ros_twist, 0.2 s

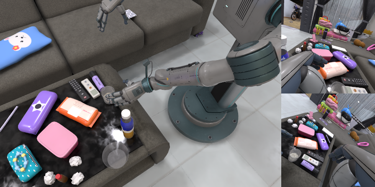R 581 -167 324, 0 0 -100, 98 20 0, 93, tips 15 -10 122, 21 103 119, 4 105 123, -13 105 119, -28 101 98. L 637 40 149, 50 -66 -55, -81 -58 -4, 93, tips 15 10 122, 21 -103 119, 4 -105 123, -13 -106 119, -28 -102 98. Camera 679 510 794, -17 -53 -83, -95 30 1

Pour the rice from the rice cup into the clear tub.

right_twist: {linear: {x: 0.000, y: 0.000, z: 0.000}, angular: {x: 0.00, y: 0.00, z: 0.00}}
right_gripper: {position: 0.093}
right_thumb: {thumb_x: 0.000, thumb_y: 0.000, thumb_z: 0.000}
right_index: {index_x: 0.000, index_y: 0.000, index_z: 0.000}
right_middle: {middle_x: 0.000, middle_y: 0.000, middle_z: 0.000}
right_ring: {ring_x: 0.000, ring_y: 0.000, ring_z: 0.000}
right_little: {little_x: 0.000, little_y: 0.000, little_z: 0.000}
left_twist: {linear: {x: 0.023, y: -0.014, z: -0.050}, angular: {x: -0.60, y: -0.28, z: 0.28}}
left_gripper: {position: 0.093}
left_thumb: {thumb_x: 0.000, thumb_y: 0.000, thumb_z: 0.000}
left_index: {index_x: 0.000, index_y: 0.000, index_z: 0.000}
left_middle: {middle_x: 0.000, middle_y: 0.000, middle_z: 0.000}
left_ring: {ring_x: 0.000, ring_y: 0.000, ring_z: 0.000}
left_little: {little_x: 0.000, little_y: 0.000, little_z: 0.000}
